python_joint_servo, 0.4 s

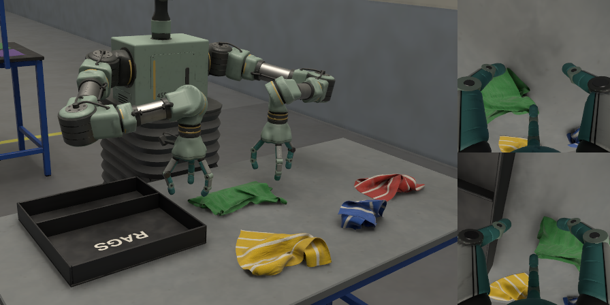R joints 77 36 -76 116 -140 124 132, 440 -148 63, 0 0 -100, 15 99 0, 83, tips 0 -49 147, 44 25 146, -43 25 147. L joints 79 37 -79 114 -137 120 125, 446 153 58, 0 0 -100, 0 100 0, 101, tips 0 59 147, 50 -29 147, -50 -29 147. Torso joints 344. Base. Camera 1580 -873 655, -75 56 -34, 59 81 4
right.servo_j([1.350, 0.634, -1.331, 2.017, -2.448, 2.163, 2.312])
right.gripper.move(0.083)
right.move_thumb(0.000, -0.049, 0.147)
right.move_index(0.044, 0.025, 0.146)
right.move_middle(-0.043, 0.025, 0.147)
left.servo_j([1.376, 0.647, -1.382, 1.992, -2.399, 2.095, 2.184])
left.gripper.move(0.101)
left.move_thumb(0.000, 0.059, 0.147)
left.move_index(0.050, -0.029, 0.147)
left.move_middle(-0.050, -0.029, 0.147)
torso.move(0.344)
base.move(0.000, 0.000, 0.000)

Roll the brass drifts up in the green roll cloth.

right.servo_j([1.321, 0.639, -1.334, 2.020, -2.466, 2.148, 2.336])
right.move_index(0.043, 0.025, 0.147)
left.servo_j([1.352, 0.652, -1.389, 1.989, -2.414, 2.074, 2.186])
left.gripper.move(0.102)
left.move_thumb(0.000, 0.058, 0.147)
